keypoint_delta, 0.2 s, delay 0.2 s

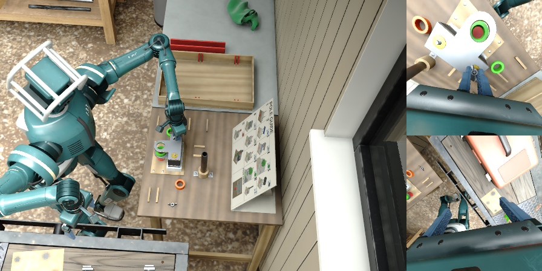R -345 1460 600, 0 100 0, -39 0 -92, 110. L -55 1747 1117, 0 100 0, -44 0 90, 15. Base. Camera 1871, 3 84 54, 100 -4 0

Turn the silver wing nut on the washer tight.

R500500500 L500500501526500492473500507 B500500500
